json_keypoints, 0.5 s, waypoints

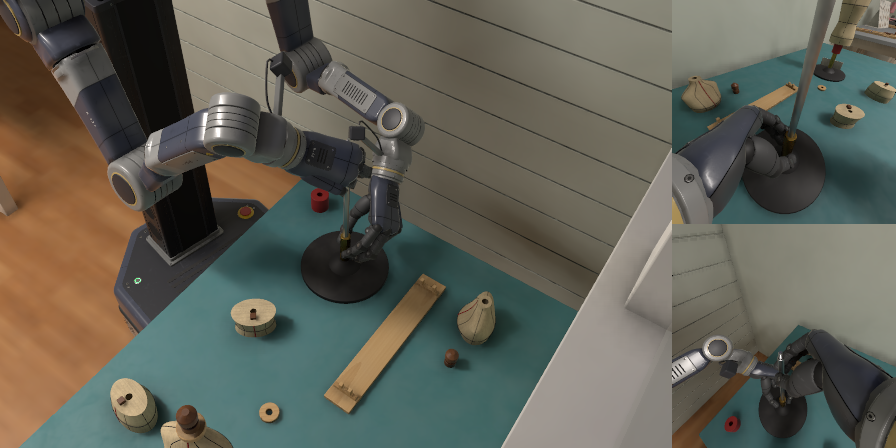R 511 21 269, -29 51 -81, 87 49 0, 2, tips 14 38 124, 24 54 125, 6 57 125, -10 41 61, -21 40 56. L 511 29 60, -23 -63 -75, -94 34 0, 21, tips 15 -29 125, 24 -65 126, 6 -65 125, -10 -41 60, -21 -40 54. Base. Camera 1035 -482 989, -47 44 -77, 67 74 1
{"right": {"points": [546.0, -39.7, 366.2, 501.5, 15.9, 269.0, 520.7, 26.8, 268.9], "thumb": [14.5, 38.4, 123.8], "index": [23.6, 54.0, 125.3], "middle": [6.4, 56.9, 125.3], "ring": [-10.1, 40.6, 61.5], "little": [-20.9, 39.8, 55.6]}, "left": {"points": [538.9, 104.4, 149.2, 492.2, 36.3, 59.7, 530.4, 22.4, 59.7], "thumb": [15.1, -28.9, 124.6], "index": [24.2, -64.7, 125.5], "middle": [5.8, -64.6, 125.0], "ring": [-9.8, -41.1, 60.3], "little": [-21.3, -39.7, 54.4]}, "base": [0.0, 0.0, 0.000]}

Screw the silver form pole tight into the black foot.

{"right": {"points": [495.9, -46.9, 365.7, 500.1, 23.8, 268.3, 519.6, 19.7, 268.2], "thumb": [16.7, 53.8, 117.9], "index": [22.4, 46.9, 122.1], "middle": [5.2, 48.4, 121.1], "ring": [-10.0, 41.5, 57.8], "little": [-21.3, 40.8, 52.1]}, "left": {"points": [480.1, 103.9, 149.4, 489.6, 21.5, 60.2, 528.8, 37.1, 59.9], "thumb": [14.9, -28.7, 124.6], "index": [23.4, -65.4, 125.5], "middle": [5.7, -65.2, 125.1], "ring": [-9.7, -39.2, 65.7], "little": [-21.2, -38.7, 58.9]}, "base": [0.0, -0.3, 0.000]}
